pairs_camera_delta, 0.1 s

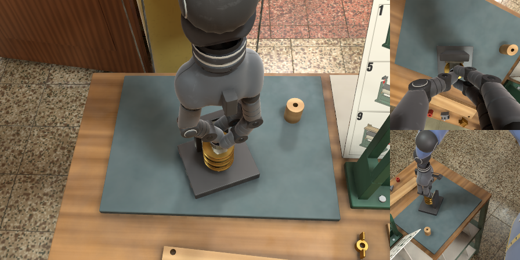R 37 4 583, 6 51 86, 96 -26 9, 0, tips 0 -5 175, 15 6 177, -15 6 177. Camera 642, -7 -51 -86

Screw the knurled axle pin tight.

position x=+0 y=+3 z=+8 rotation rx=+1.7 ry=+12.6 rz=+21.2 thumb thumb_x=+0 thumb_y=+6 thumb_z=-2 index index_x=+0 index_y=-4 index_z=-1 middle middle_x=+0 middle_y=-4 middle_z=-1
